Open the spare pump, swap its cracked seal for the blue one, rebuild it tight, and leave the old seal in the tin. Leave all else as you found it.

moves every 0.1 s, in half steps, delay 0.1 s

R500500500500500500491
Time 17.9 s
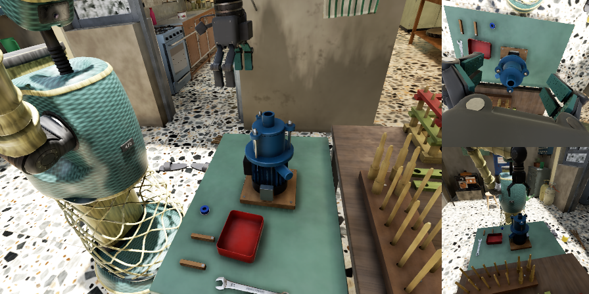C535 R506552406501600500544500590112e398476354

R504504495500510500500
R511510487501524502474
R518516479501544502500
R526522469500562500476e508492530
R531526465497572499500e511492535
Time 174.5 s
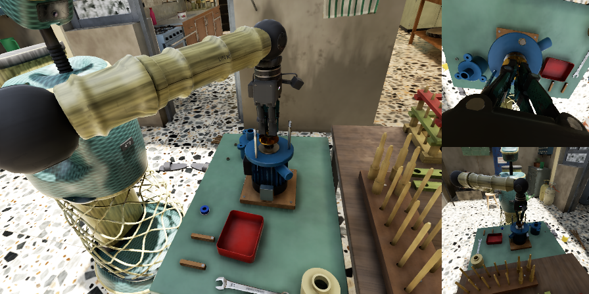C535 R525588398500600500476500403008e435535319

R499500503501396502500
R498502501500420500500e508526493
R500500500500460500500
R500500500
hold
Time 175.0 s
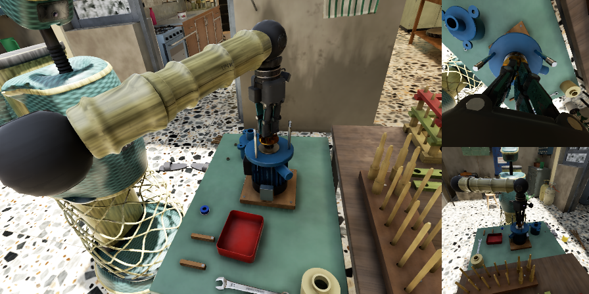C535 R525589398500600500542500409008e437541318

hold
R500472500
R500446500
R500428500500502500500e494472510
R501430493500508500500
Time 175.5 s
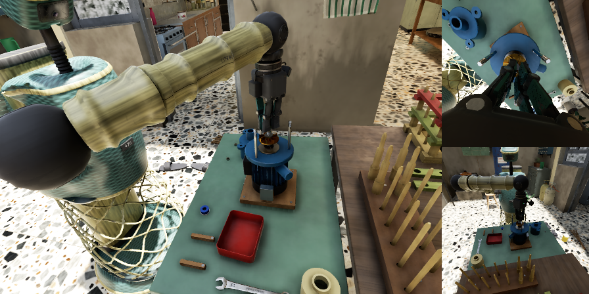C535 R525581398500600500541500409008e436536319

R504446470500524500500
R507468448500542500500
R510486416500568500500e467488475
R515498391500588500500e460494465
R515502379499598498500e458492466
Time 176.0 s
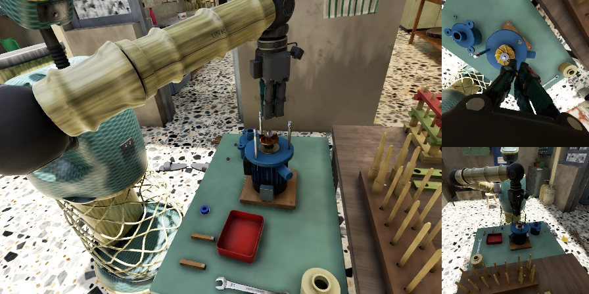C535 R527571384500600500501500400008e428531315

R515500379497602499500e461490471
R513508387498602501500e467494475
R513522396498602501500e471498477
R513538408497602499500e476502481
R509550422497604499500e481506483
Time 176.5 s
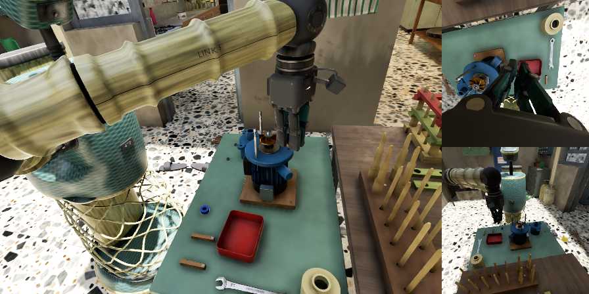C535 R531574353499600501418500442008e420530308

R506566442497602499500e487510484
R506580453497602499500e491514484
R504600470500602500500e497520486
R502614483500600500500e500524488
R499624494498598501500e508526493
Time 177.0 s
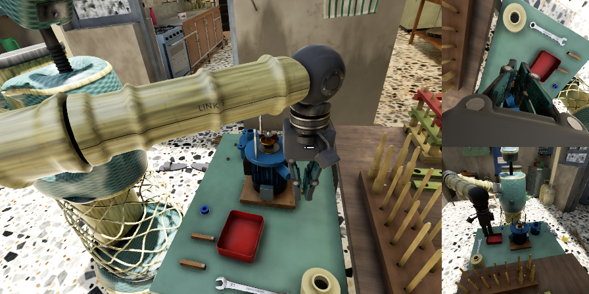C535 R533597339500600500406499535008e418535304

R500624500499596498500e511526496
R499624503499596498500e514528497
R498622501499592498500e518530499
R498608501500566500500e518532499
R498588501500534500500e516530500
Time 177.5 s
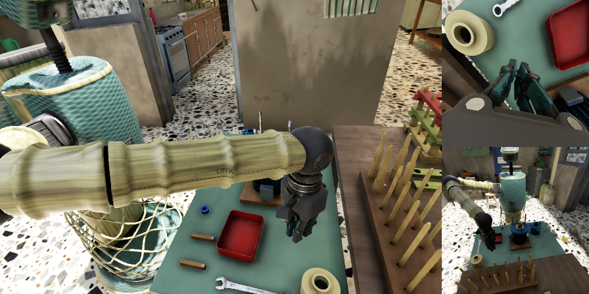C535 R533631339500600500466500594008e422543304

R500560500500514500500e511524499
R500538500e505518497
R500520500
R500510500
hold
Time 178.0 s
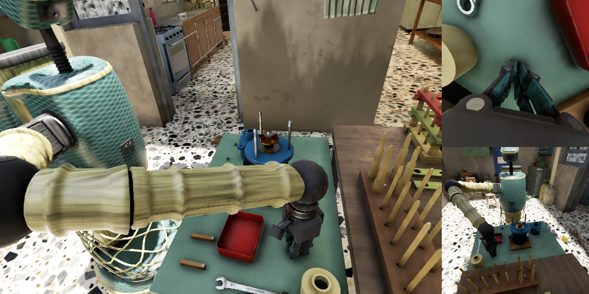C535 R533643338500600500475500597008e424547304

hold
R500500500
hold
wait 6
R500500500500500500512
hold
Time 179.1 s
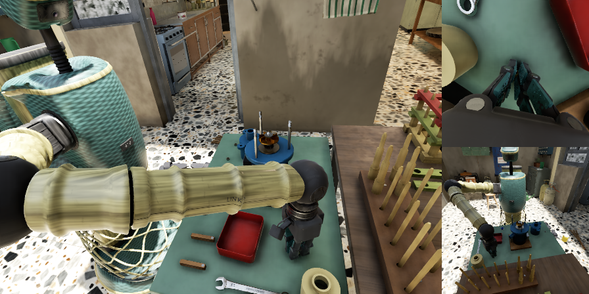C535 R533643338500600500475500597014e424547304

hold
hold
hold
hold
R501476502
R501448502
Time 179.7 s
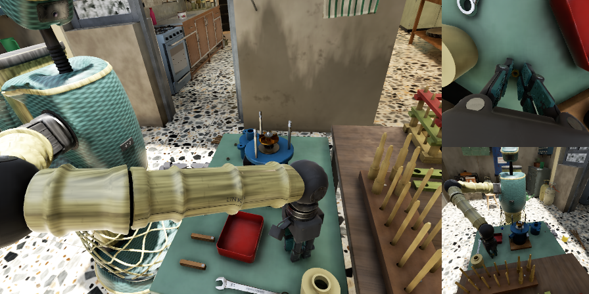C535 R533642338499600500475500597020e424546304

R501414502e483464503
R498392501e479458503
R500380500500500500500e479450507
R501378502e482448512
R502380503e485452515
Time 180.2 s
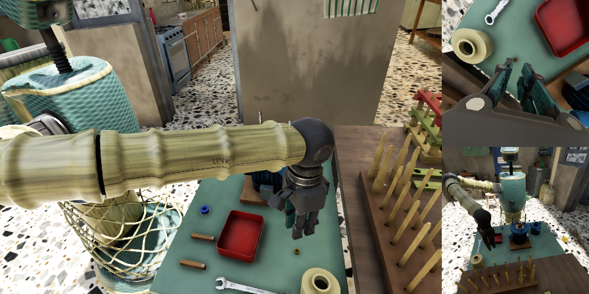C535 R533613339500600500475500597020e419534305

R502378503e486454517
R500380512e489452522
R497384527500500500503e492450527
R495394553e497452531
R492410576498500501503e503454535
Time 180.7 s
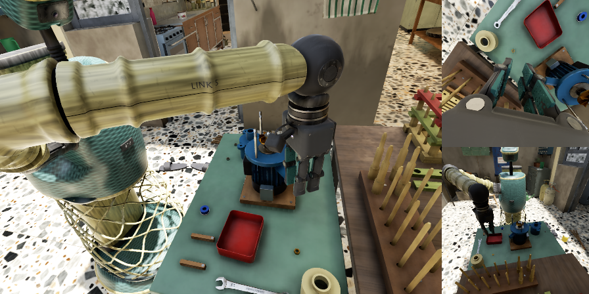C535 R532581345501600500475500597023e416521312

R489436595e507458537
R486458611500500500503e513464539
R484480619e517470539
R485492621501500502503e521474541
R486498622e524478544
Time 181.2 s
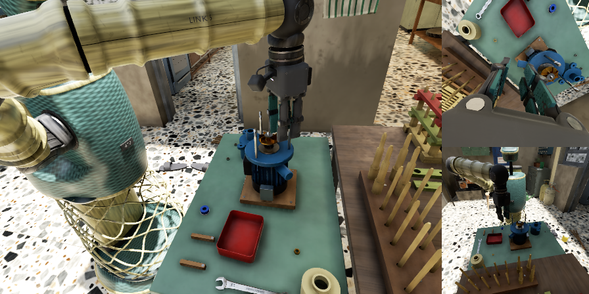C535 R528571374500600499475501597032e420511322

R487502620e525480545
R488506598e521484538
R489514575e518492529
R495536544e516504512
R497556520502500499503e512516498
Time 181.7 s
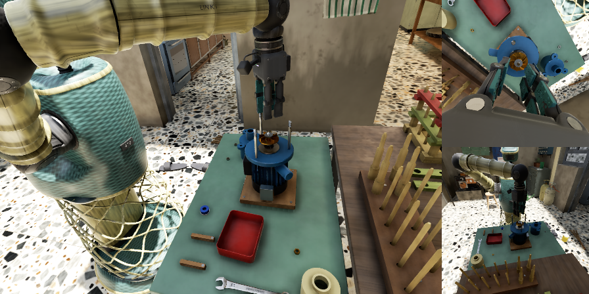C535 R525575398500600499475501597032e426508332

R499568507e513524490
R498568501e512524489
R500556500e511520491
R500540500
R500520500
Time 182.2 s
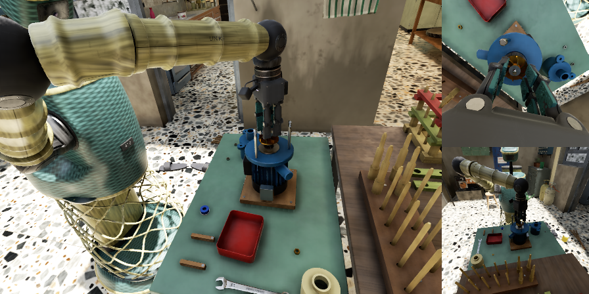C535 R525591399500600500475500597035e429513330

R500508500
hold
hold
R500502500501500502490
R500500500500500500490
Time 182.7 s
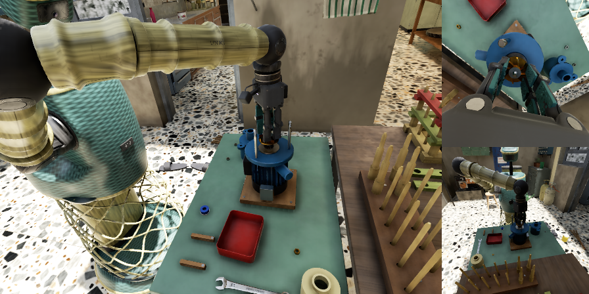C535 R525591398500600500475500597031e429513330

R500500500500500500482
hold
hold
hold
R501500502500500500492
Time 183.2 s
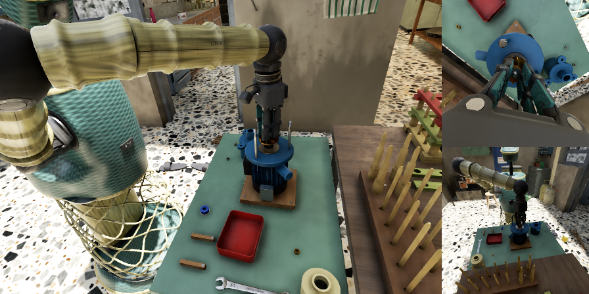C535 R525591398500600500475500597019e429513330

hold
hold
R500474500
R500448500e491484505
R498428501e488478507
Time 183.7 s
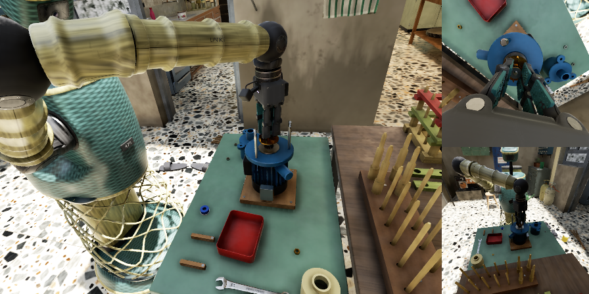C535 R526586398500600500475500597019e428511330

R496424500e484474509
R486436499e479476503
R467454498e470478492
R435474495e451478475
R408490492e435482458
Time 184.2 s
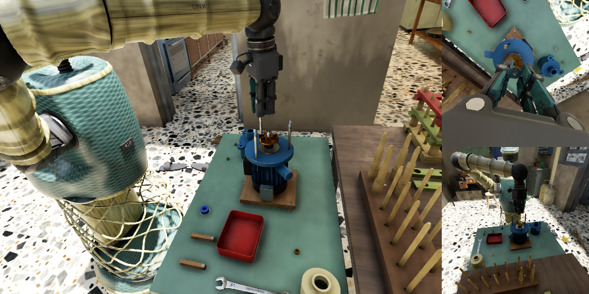C535 R518571398500600500475500597019e419505328

R388500489e424484451
R381510489e421488448
R391530490e432498453
R408554492e449510458
R434584493e476520465
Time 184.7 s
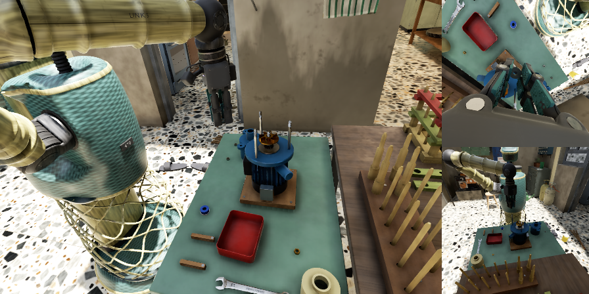C535 R489577395501600500475500597019e400503315

R457606497e501528474
R477620499e522536481
R491624500e534540488
R497622499e540540494
R498622501e544542496
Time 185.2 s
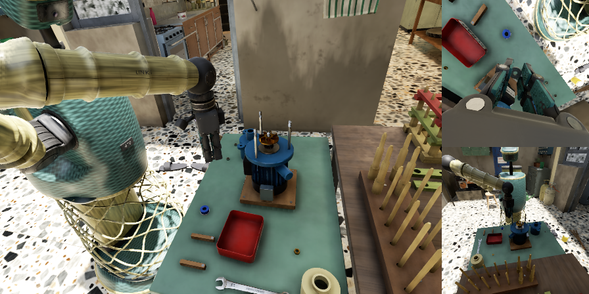C535 R483609394500600500475500597019e406512311

R499620503e547544499
R498618501e547542501
R500602500e542542502
R500580500e533534502
R498556501e524526502
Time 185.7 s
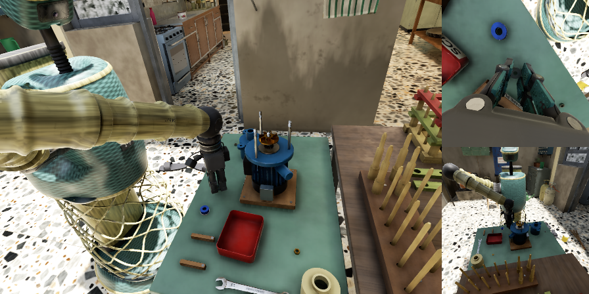C535 R483638395500600500475500597019e418523311

R498538501
R500520500
R500508500
R500504500
hold
hold
R500500500
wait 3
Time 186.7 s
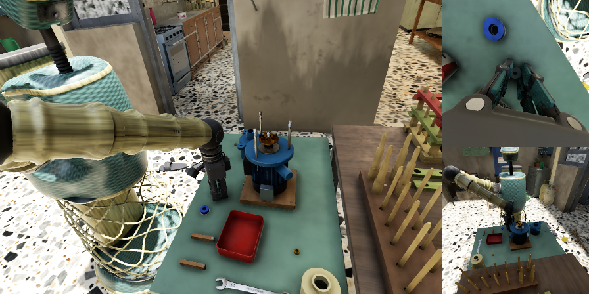C535 R483643394500600500475500597019e420526311

R500500500500500500516
hold
hold
hold
hold
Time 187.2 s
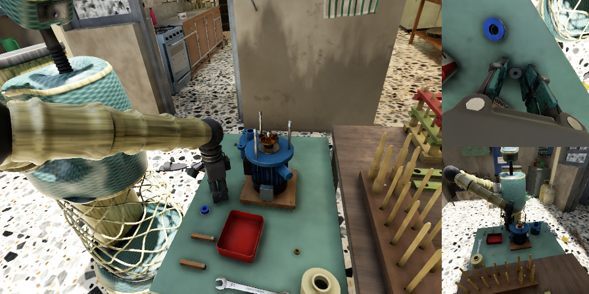C535 R483643394500600500475500597035e420525311

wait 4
R501502502
hold
hold
R500478500
R500448500e477478497
R501412502e463466495
R501390502e455458498
R502376499e449452499
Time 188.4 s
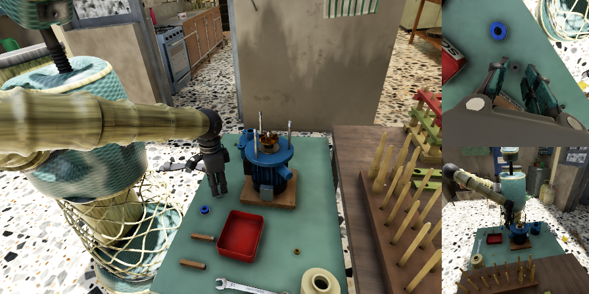C535 R483630394500600500475500597035e413518311

R500374500e451454502
R500374500e454458503
R503372501e458460507
R510372501e466460512
R522378502498500501507e478464519
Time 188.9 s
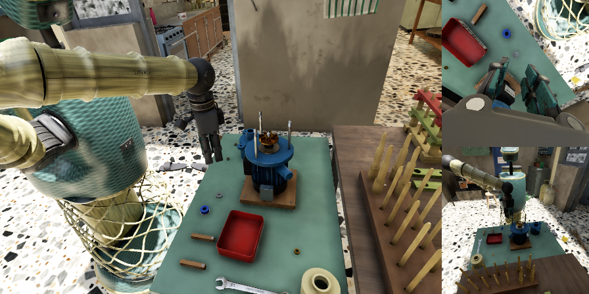C535 R483595394501600500475500597035e400506312

R541394504e501472527
R564414508501500502511e526480534
R592444508e552490544
R612468511500500500510e572502551
R621488512e585514553
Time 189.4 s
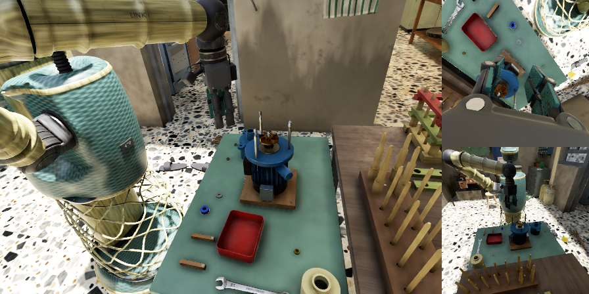C535 R500572396500600501475499597055e409502322

R620500511499500498505e585518553
R596514508e570520543
R567526506e552522531
R539546504e535524513
R516568500e521524497
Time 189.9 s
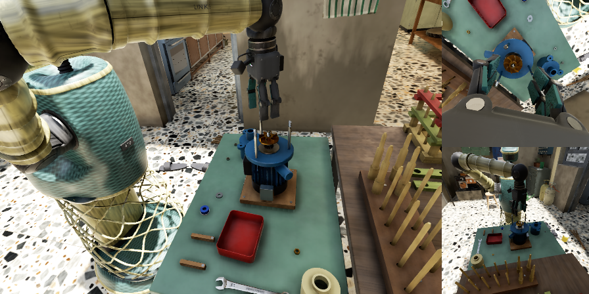C535 R524574398499600500475500597067e426508331

R504578500e517526490
R500576500e515526489
R500560500e512520493
R498540501e509514495
R499522503
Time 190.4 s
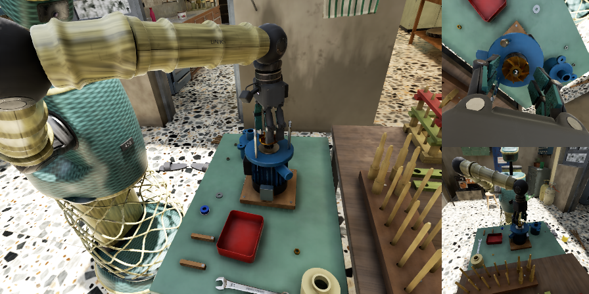C535 R526592398500600500475500597067e429514329

R500510500500500500483
R500502500
hold
R498500501500500500493
hold
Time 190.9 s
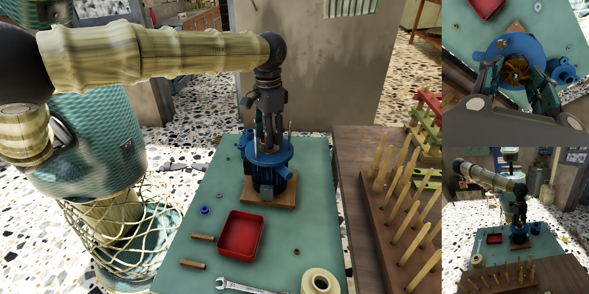C535 R526595398500600500475500597054e429514329

R500500500
R500500500500500500504
hold
hold
hold
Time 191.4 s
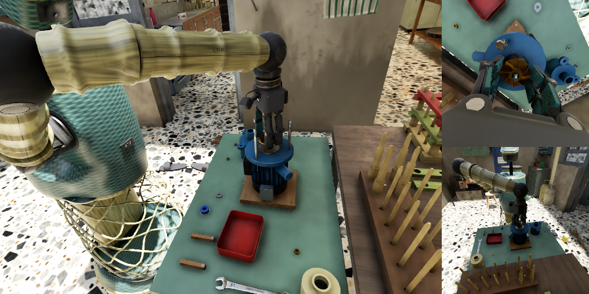C535 R525595398500600500475500597054e429514329

hold
R501474502
R501446502
R498426501e486476508
R498422501e486478508
R495426503e484476509
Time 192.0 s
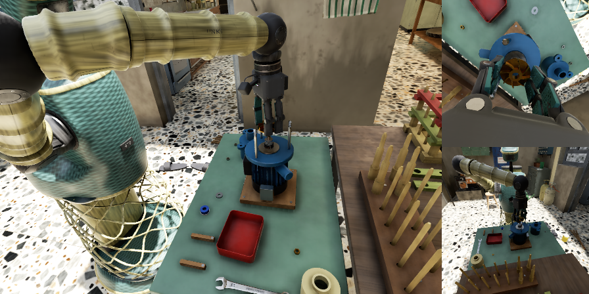C535 R525581398500600500475500597054e426509331

R484434509e482474508
R458456523e473472501
R431478536e465472494
R407494550e457470489
R393502558e453470490
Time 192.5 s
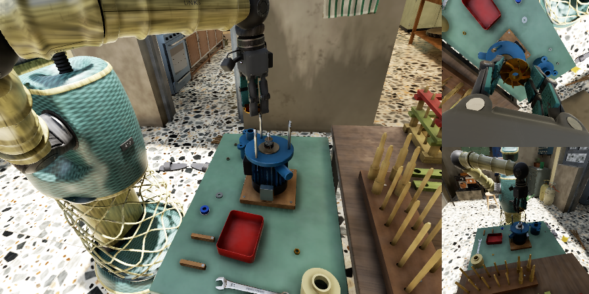C535 R511571406501600500475500597054e418502330

R393518558e461476492
R400540551e471484493
R420570542e490498494
R442598532e511512496
R467618519e530524497
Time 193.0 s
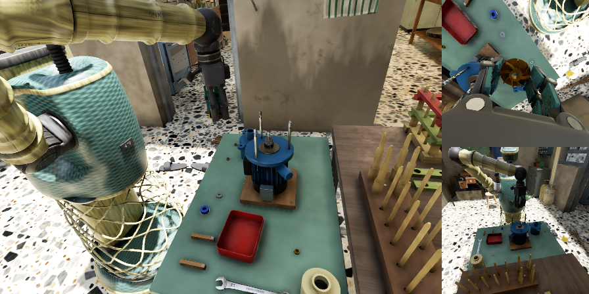C535 R488585418501600500475500597054e412499329

R483628510e543534499
R493630504e548540503
R498628501e551542506
R498628501e553544509
R498628501e554546511
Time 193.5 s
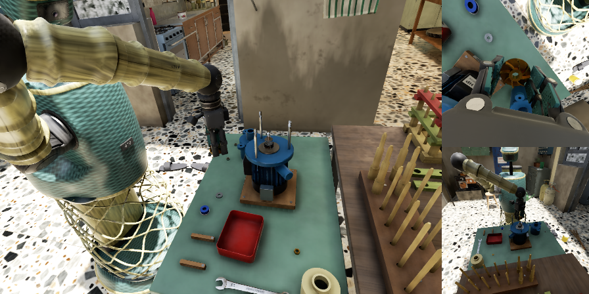C535 R485621420500600500475500597054e426509330

R500612500e548544512
R499588498e539536513
R497562499e528526509
R500540500e519516510
R500522500e511510503
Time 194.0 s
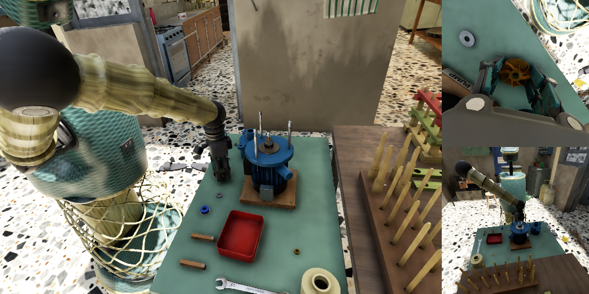C535 R485643420500600500475500597054e436518333

R500508500e504506500
hold
hold
R500500500
hold
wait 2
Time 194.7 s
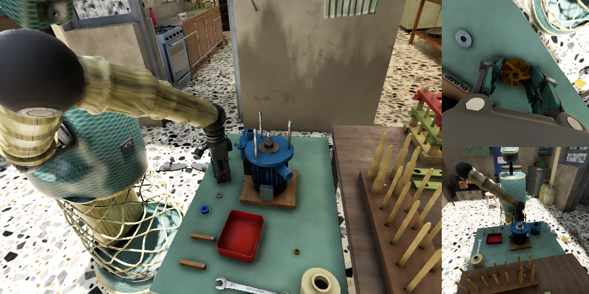C535 R485644420500600500475500597054e436518333

hold
hold
hold
hold
R500500500500500500513
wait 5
R500478500
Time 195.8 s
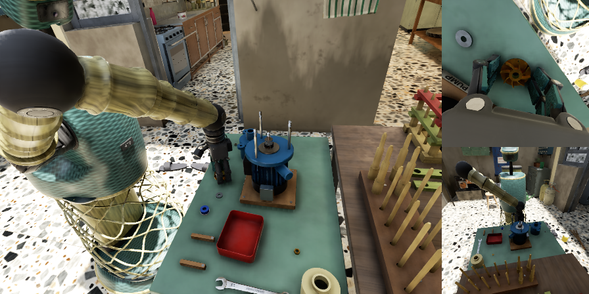C535 R485644419500600500475500597068e436518333

R500450500
R501416502e464466488
R501392502e454462484
R500380500e448458485
R500380500e448458490
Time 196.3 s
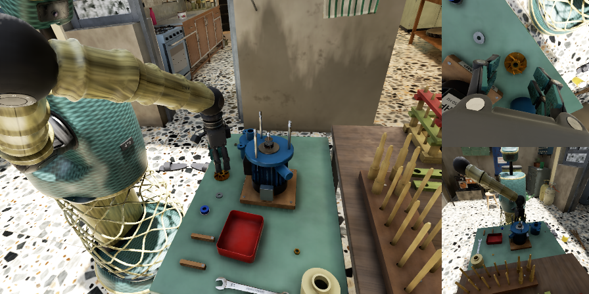C535 R485624419501600500475500597068e425509330

R501378502e450460493
R503376501e452462497
R507378496e458466498
R518380492500502500494e463472500
R536394482e479482503
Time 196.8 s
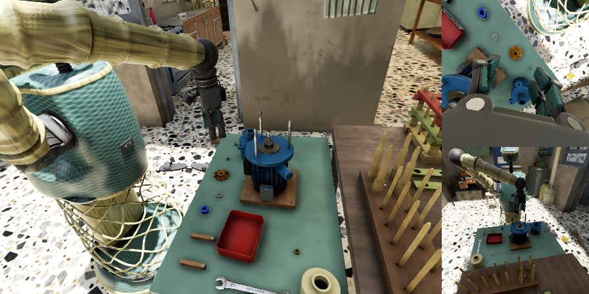C535 R486590419501600500475500597067e413499329

R553408472499500503491e494492506
R577434461e513504507
R594462452500500500491e529516507
R607484445e542524509
R608498444499500498494e548530512
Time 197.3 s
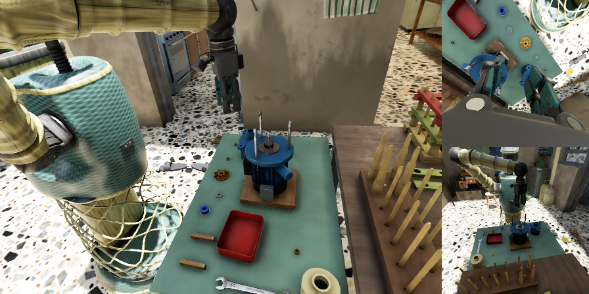C535 R505571409500600501475499597044e417501330

R596506451e545530511
R578512459e540528510
R548524475
R524532486
R509524495
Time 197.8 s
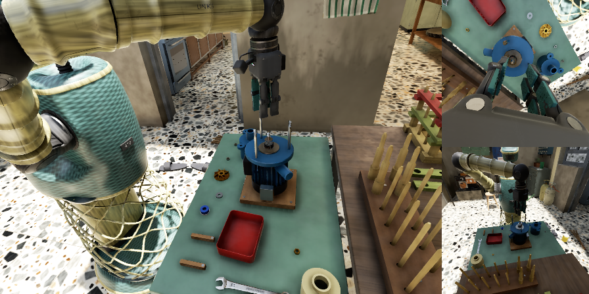C535 R525574399500600501475499597037e425507332

hold
hold
R501500502
hold
hold
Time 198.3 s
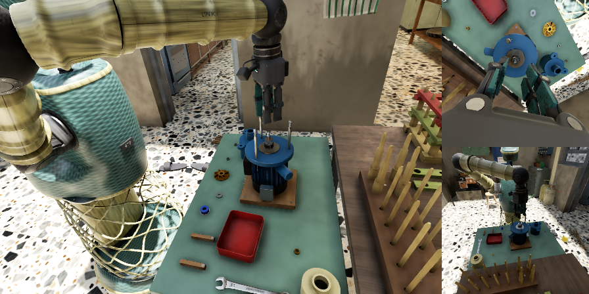C535 R526576398500600500475500597037e426508332

R498528501
R498558501e514522492
R500578500e519530489
R502578499e518528492
R498560501e515522494
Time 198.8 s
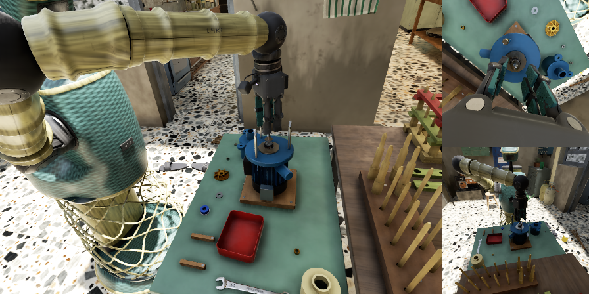C535 R526589398500600500475500597037e429513330

R498540501500500500500
R500524500
R500510500
hold
R498500501500500500477
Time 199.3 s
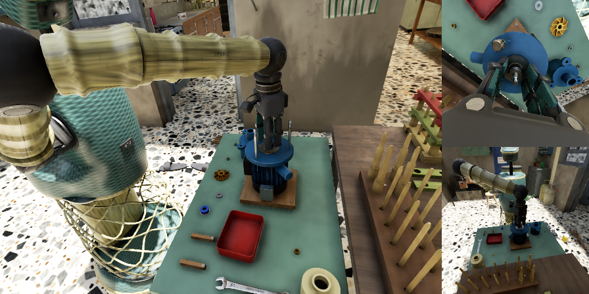C535 R525597398500600500475500597037e430515329

hold
R501500502
hold
hold
hold
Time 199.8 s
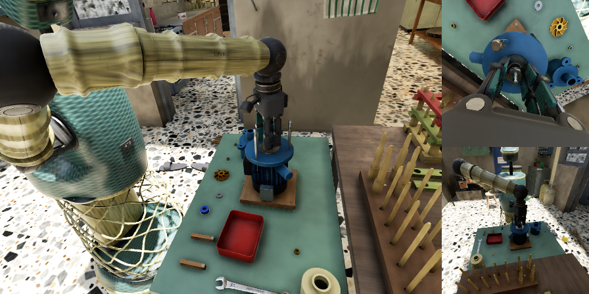C535 R525597398500600500475500597020e430515329

hold
hold
R500500500500500500492
hold
hold
R500474500
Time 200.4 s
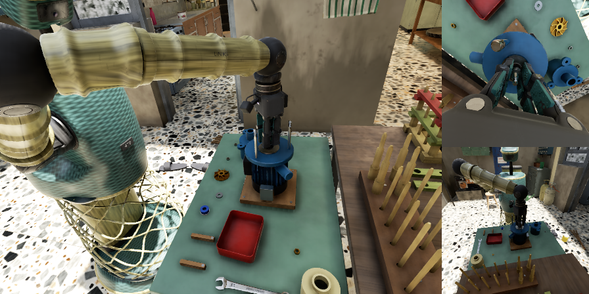C535 R526597398500600500475500597019e430515329

R500446500e489482504
R499426503e485476506
R500422500e484474509
R503420496e485474511
R502424492e486478508
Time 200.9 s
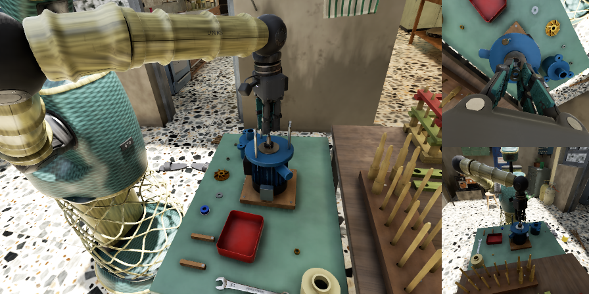C535 R526581398500600500475500597019e426509331

R508446470e487490498
R516470443e489504485
R524490411e489516472
R529500388e488524463
R531516384e493532463
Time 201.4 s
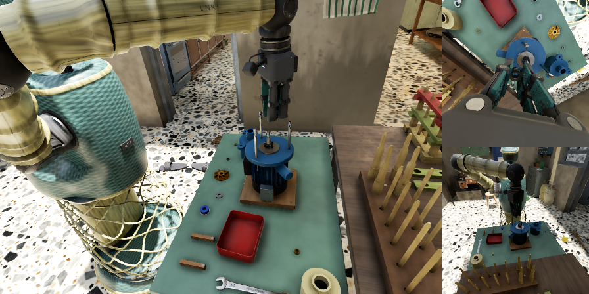C535 R530571383500600501475499597019e423510326

R530536394e498536464
R524568416e502540467
R516594438e507544468
R509616467e510548474
R504628486e515550478
